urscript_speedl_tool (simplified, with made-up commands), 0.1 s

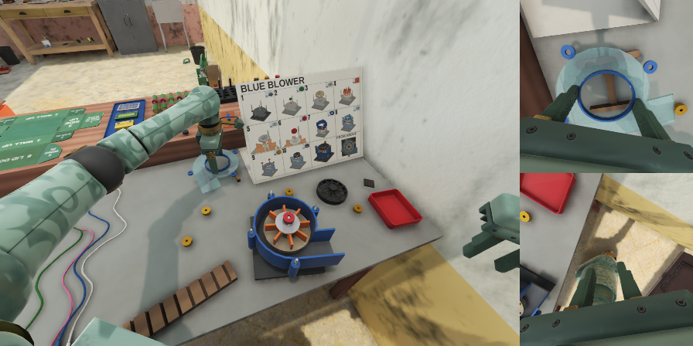R 390 350 138, 0 100 0, 84 0 -54, 34. L -144 461 504, 0 100 0, -1 0 -100, 85. Base. Head 15 46. Camera 525, 0 72 70, 100 0 0

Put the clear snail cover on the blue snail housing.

right: speedl(in_tool([0.000, 0.000, 0.000, 0.00, 0.00, 0.00]), a=5)
right: rq_move(176)
left: speedl(in_tool([-0.003, 0.001, -0.278, 0.00, 0.00, 0.00]), a=5)
left: rq_move(82)
set_base([0.000, 0.000, 0.00])
set_head([0.00, 0.00])
